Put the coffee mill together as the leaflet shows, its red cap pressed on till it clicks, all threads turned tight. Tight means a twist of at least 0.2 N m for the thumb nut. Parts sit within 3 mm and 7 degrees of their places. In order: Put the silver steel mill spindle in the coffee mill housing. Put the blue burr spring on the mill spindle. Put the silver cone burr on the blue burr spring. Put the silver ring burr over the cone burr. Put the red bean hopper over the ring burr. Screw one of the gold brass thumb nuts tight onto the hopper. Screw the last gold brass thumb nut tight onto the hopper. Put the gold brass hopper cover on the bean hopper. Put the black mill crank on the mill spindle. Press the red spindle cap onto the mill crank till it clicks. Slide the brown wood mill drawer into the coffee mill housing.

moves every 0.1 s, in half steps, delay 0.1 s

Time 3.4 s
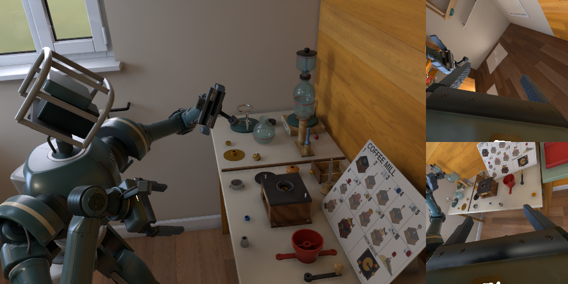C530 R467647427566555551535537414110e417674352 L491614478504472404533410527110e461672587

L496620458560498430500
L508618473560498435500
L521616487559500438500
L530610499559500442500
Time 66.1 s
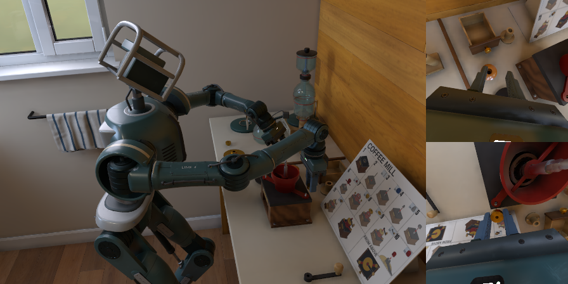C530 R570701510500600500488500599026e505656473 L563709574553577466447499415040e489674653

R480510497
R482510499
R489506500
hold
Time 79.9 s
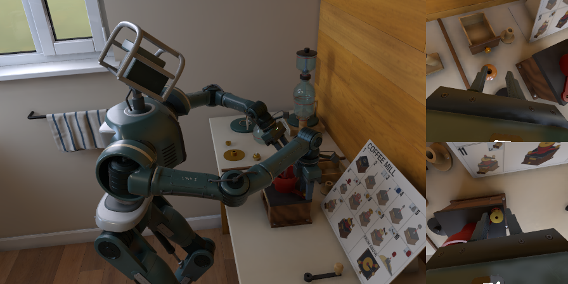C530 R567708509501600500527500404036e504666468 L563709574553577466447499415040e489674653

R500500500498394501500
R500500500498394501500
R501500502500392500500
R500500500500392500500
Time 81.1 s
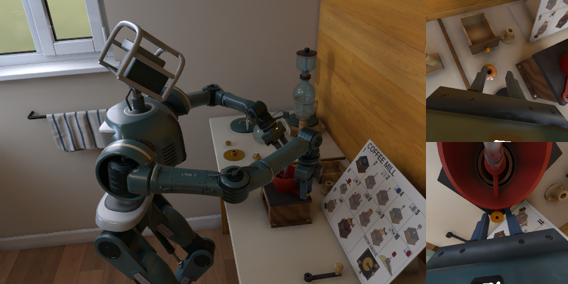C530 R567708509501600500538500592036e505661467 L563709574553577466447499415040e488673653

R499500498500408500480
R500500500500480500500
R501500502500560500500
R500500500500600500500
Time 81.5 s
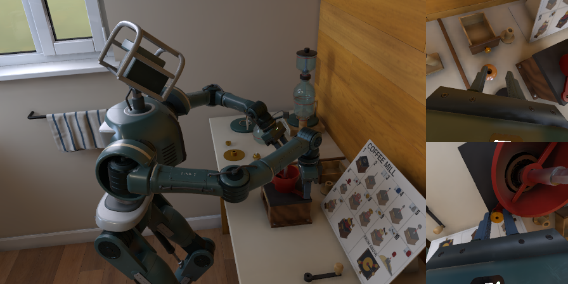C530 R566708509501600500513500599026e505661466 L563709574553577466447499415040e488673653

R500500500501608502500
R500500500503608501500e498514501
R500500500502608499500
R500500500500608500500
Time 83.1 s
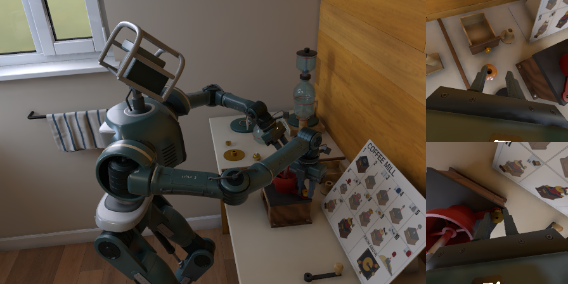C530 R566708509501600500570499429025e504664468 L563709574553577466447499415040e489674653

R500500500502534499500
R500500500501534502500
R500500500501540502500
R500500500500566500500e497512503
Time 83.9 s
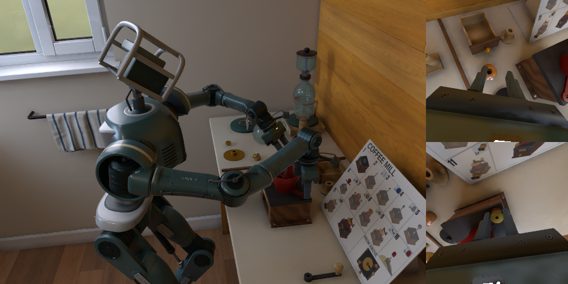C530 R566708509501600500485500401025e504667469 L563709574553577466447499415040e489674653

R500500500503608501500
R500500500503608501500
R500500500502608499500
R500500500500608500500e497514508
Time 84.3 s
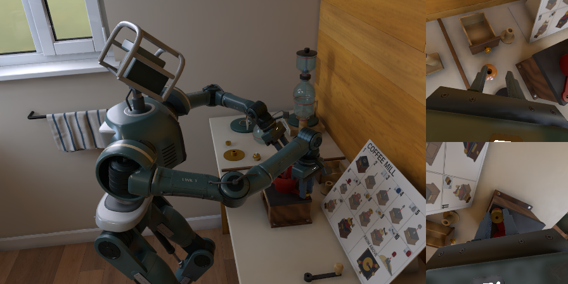C530 R566708509501600500413501450025e504669470 L563709574553577466447499415040e489674653

R500500500502608499500
R500500500502608499500
R500500500503608501500
R500500500503606501500
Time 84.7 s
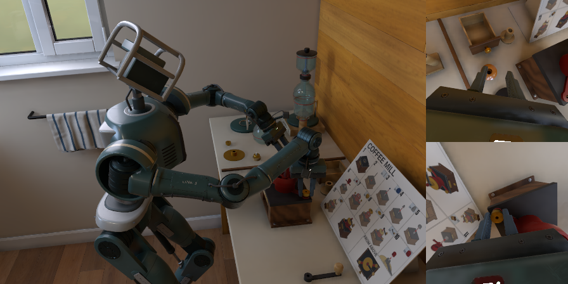C530 R566708509501600500402501517025e504671471 L563709574553577466447499415040e489674653

R502498499500600500500
R502498499500564500500
R502498499500524500500
hold
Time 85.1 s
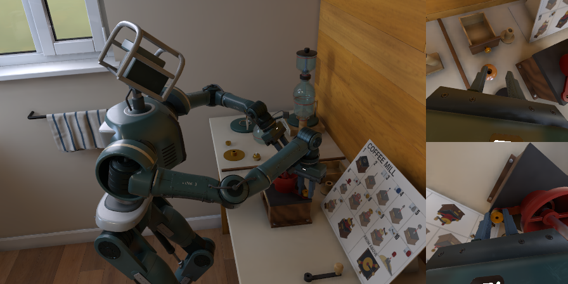C530 R566708509501600500427501568025e503672472 L563709574553577466447499415040e489674653

hold
R502498499500456500510
R502500499500410500500
R500500500500392500500
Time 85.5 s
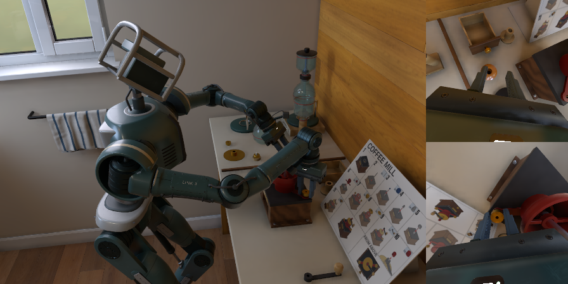C530 R567708509501600500415501552032e503672472 L563709574553577466447499415040e489674653

R498500501500392500500
R500498500499392498500e504496499
R500500500499392498500
R498502501498392501500
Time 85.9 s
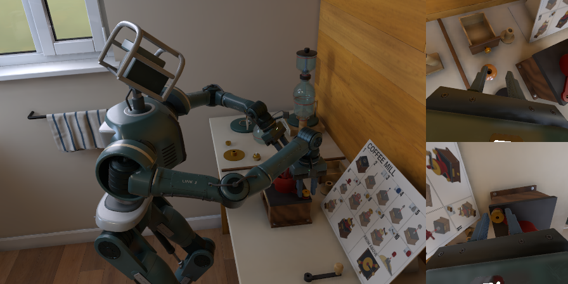C530 R567708509501600500403501475035e504670470 L563709574553577466447499415040e489674653

R500500500498392501500
R500500500500392500500
R500500500499394498500
R500500500499394498500
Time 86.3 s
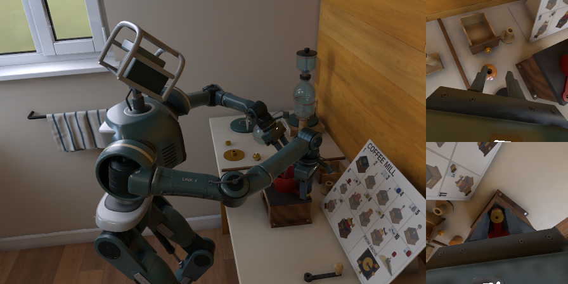C530 R566708509501600500459500409035e504667469 L563709574553577466447499415040e489674653

R500500500500392500500
R500500500500392500500
R500500500500392500500
R500500500500392500500
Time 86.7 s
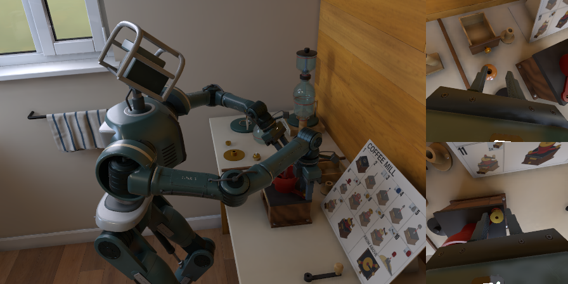C530 R566708509501600500536500407035e504665468 L563709574553577466447499415040e489674653

R500500500497392499500
R500500500499394498500e502498499
R500500500500394500500
R500500500500392500500
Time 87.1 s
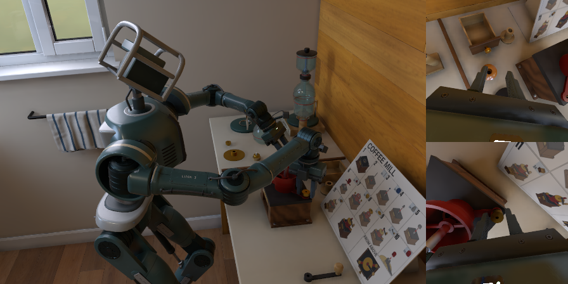C530 R566708509501600500592499460035e504664467 L563709574553577466447499415040e489674653

R500500500499392498500
R500500500499392498500
R500500500498392501500
R500500500498392501500
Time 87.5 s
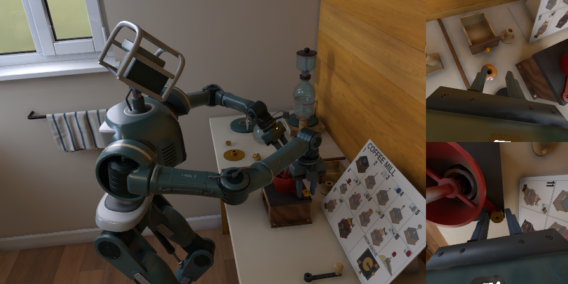C530 R566708509501600500596499528035e504663467 L563709574553577466447499415040e489674653

R500500500500394500500
R500500500500394500500
R500500500500392500500
R500500500500392500500e501502502
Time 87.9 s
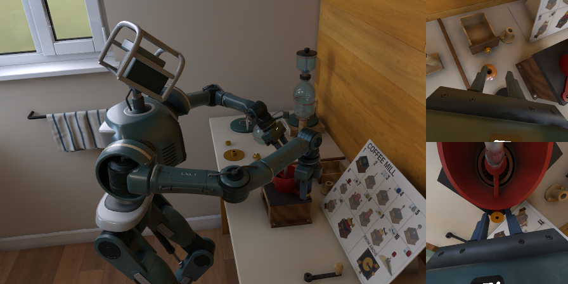C530 R566708509501600500538499592035e505661467 L563709574553577466447499415040e489674653

R502500499499406498480
R500500500500480500500
R500500500500560500500
R500500500500600500500
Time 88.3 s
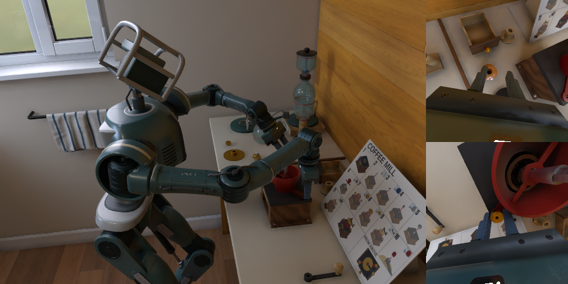C530 R567708509501600500522499598026e504661467 L563709574553577466447499415040e489673653

R500500500500608500500
R500500500501608502500
R500500500501608502500
R500500500500608500500
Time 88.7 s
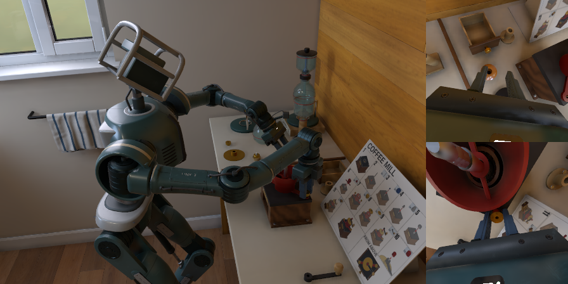C530 R567708509501600500585499553026e505662467 L563709574553577466447499415040e489673653

R500500500500608500500
R500500500502608499500e501514502
R500498500502608499500
R500498500500608500500
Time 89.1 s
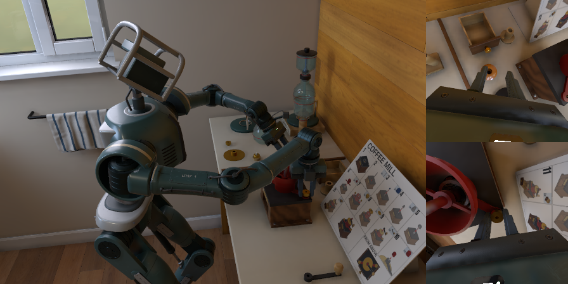C530 R566708509501600500599499486026e504663467 L563709574553577466447499415040e489674653

R500498500500602500500
R500498500500578500500
R500498500502552499500
R500498500502538499500
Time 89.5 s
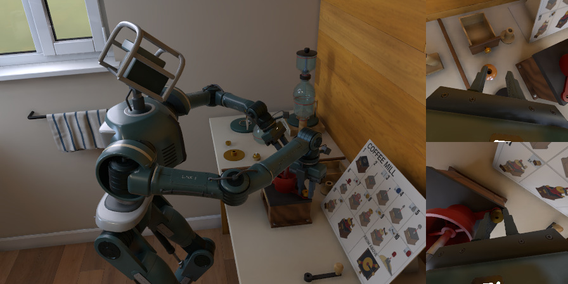C530 R566708509501600500571499429026e504665468 L563709574553577466447499415040e489674653

R500498500500536500500
R500498500500536500500
R500498500500540500500
R500498500500564500500
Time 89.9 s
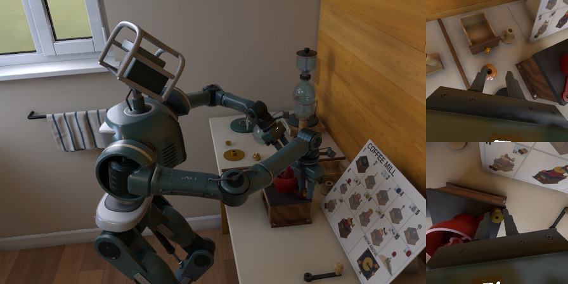C530 R566708509501600500549500413026e504665468 L563709574553577466447499415040e489674653

R500498500500590500500
R500498500503604501500
R500498500503602501500
R500498500500578500500e499512507
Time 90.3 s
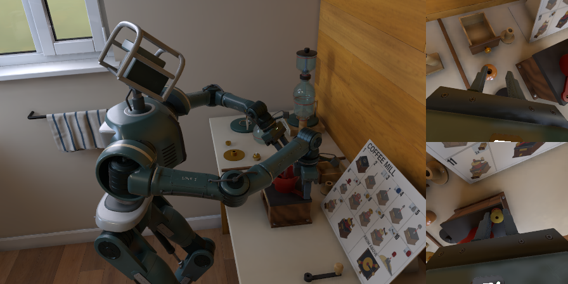C530 R566708509501600500485501401026e504666468 L563709574553577466447499415040e489674653

R500498500500552500500
R502498499500540500500
R502498499500536500500
R502498499500536500500
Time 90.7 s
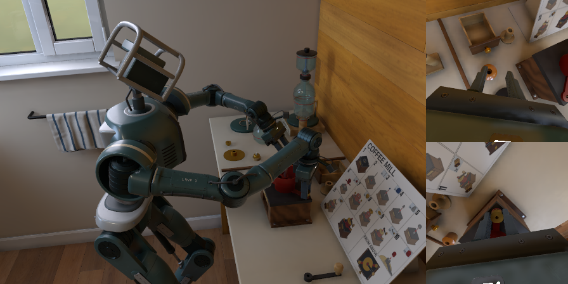C530 R566708509501600500445501416026e504668469 L563709574553577466447499415040e489674653

R500498500500540500500
R502498499500564500500
R502498499500590500500
R502498499502604499500
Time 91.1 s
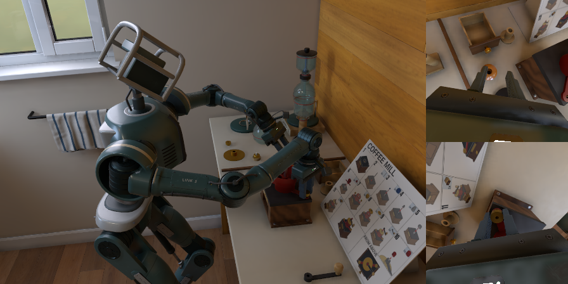C530 R566708509501600500419500442026e504669470 L563709574553577466447499415040e489674653

R500498500502608499500
R500498500500608500500
R501498502500606500500
R501498502502608499500
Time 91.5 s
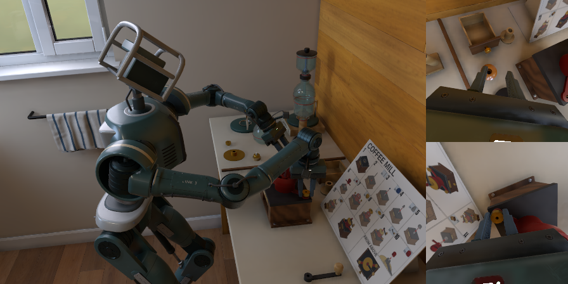C530 R566708509501600500401501517026e504670470 L563709574553577466447499415040e489674653

R503498501502600499500e498514512
R503498501502564499500
hold
hold
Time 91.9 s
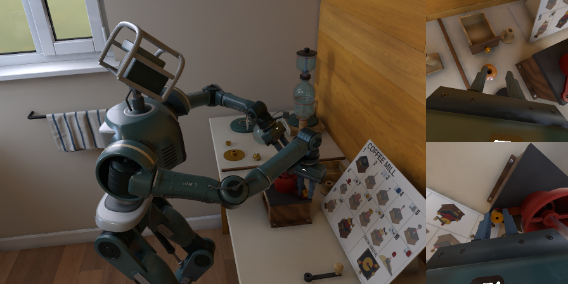C530 R566708509501600500427501568026e503673472 L563709574553577466447499415040e489674653

R503498501500500500500
hold
hold
R500500500500500500500
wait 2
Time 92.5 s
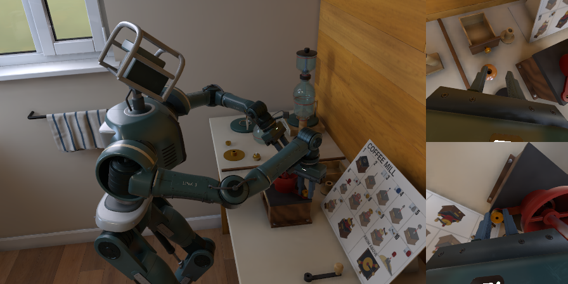C530 R566708509501600500427501569026e503673472 L563709574553577466447499415040e489674653

hold
R502500499500454500510
R503498501500410500500
R500498500500392500500
R498500501500392500500
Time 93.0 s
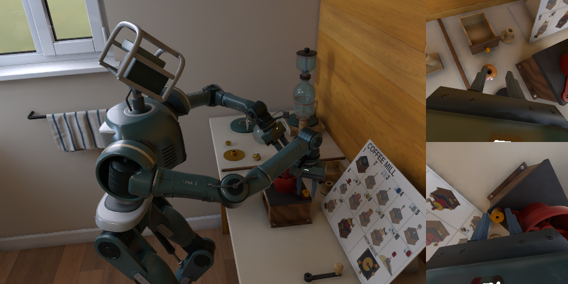C530 R567708509501600500406501533036e504671472 L563709574553577466447499415040e489674653

R500500500499392498500
R500500500499394498500
R500502500500394500500
R500500500500392500500
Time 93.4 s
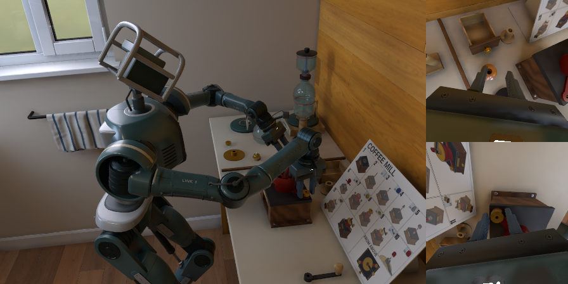C530 R566708509501600500410501456036e504669470 L563709574553577466447499415040e489674653

R500500500500392500500
R499500498497392499500e501496497
R499500498497394499500
R500500500500392500500
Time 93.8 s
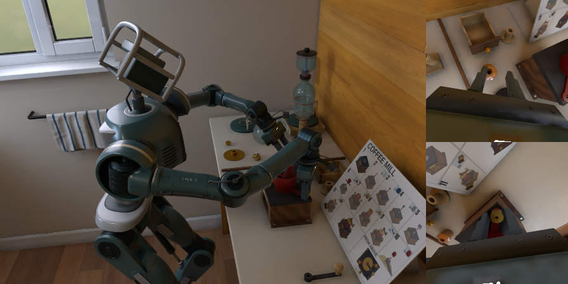C530 R566708509501600500468500405036e504667469 L563709574553577466447499415040e489674653

R500500500500392500500
R500500500500392500500
R501500502500392500500
R500500500499394498500
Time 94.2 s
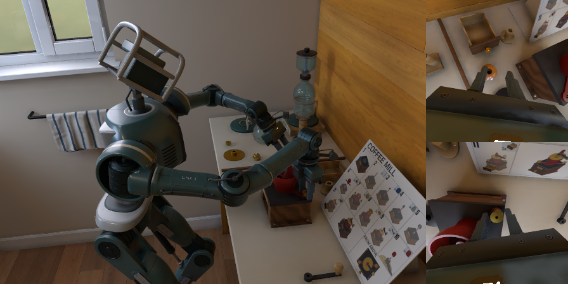C530 R566708509501600500546500411036e504666468 L563709574553577466447499415040e489674653

R500500500499394498500
R500500500498392501500
R500500500498392501500
R500500500500392500500e500500500
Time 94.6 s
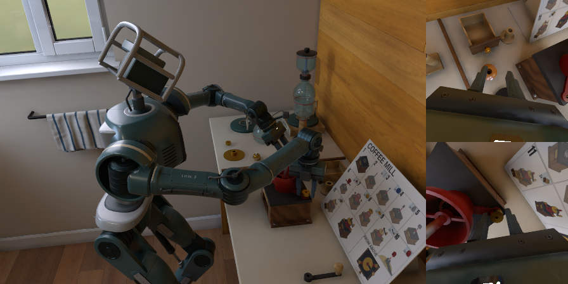C530 R566708509501600500595499470036e504664467 L563709574553577466447499415040e489674653

R500500500500392500500
R500500500500394500500
R500500500500394500500
R500500500500392500500
